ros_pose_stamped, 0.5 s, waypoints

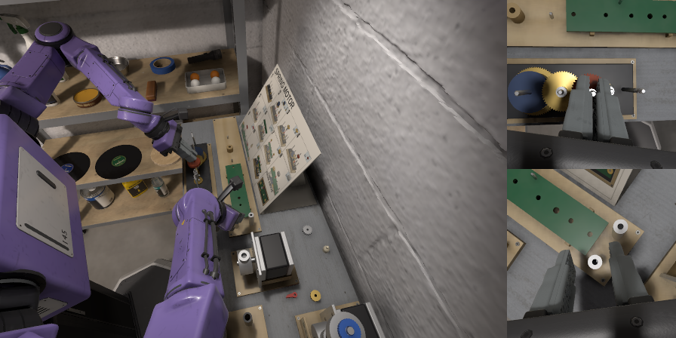R 473 -101 95, 44 23 -87, 45 -89 -1, 36. L 440 123 136, 43 -23 -87, -47 -88 0, 7. Base. Camera 374 -417 721, 29 54 -79, 87 -49 -2
right_pose: {position: {x: 0.4733, y: -0.1013, z: 0.0952}, orientation: {x: -0.939, y: -0.224, z: -0.251, w: 0.064}}
right_gripper: {position: 0.0365}
left_pose: {position: {x: 0.4401, y: 0.1234, z: 0.1363}, orientation: {x: 0.938, y: -0.236, z: 0.245, w: 0.062}}
left_gripper: {position: 0.0074}
base: {forward: 0.0000, left: 0.0000, turn_left: 0.000}

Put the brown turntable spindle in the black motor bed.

left_pose: {position: {x: 0.4398, y: 0.1234, z: 0.1190}, orientation: {x: 0.938, y: -0.236, z: 0.246, w: 0.062}}
left_gripper: {position: 0.0067}
